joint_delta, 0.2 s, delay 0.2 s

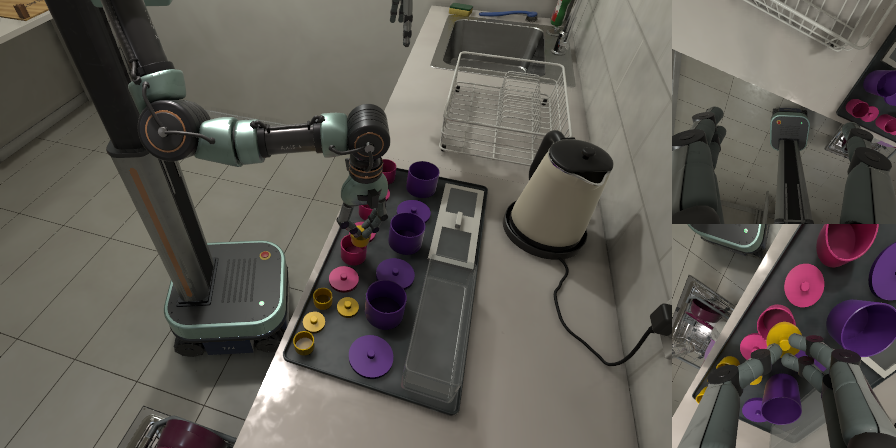R joints 11 31 84 30 -95 -22, 470 -437 100, 0 0 -100, 95 32 0, 2, tips 0 -11 145, 12 13 147, -12 4 145. L joints 49 -18 65 -13 -115 98, 619 88 291, 0 0 -100, 0 -100 0, 126, tips 0 75 145, 12 -74 147, -12 -74 147. Torso joints 944. Base. Camera 385 -1008 726, 4 68 -73, 100 -6 0

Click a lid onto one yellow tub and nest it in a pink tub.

R542362513365451517498t500505498i500492497m500500500 L499499501499500500500 B500500500
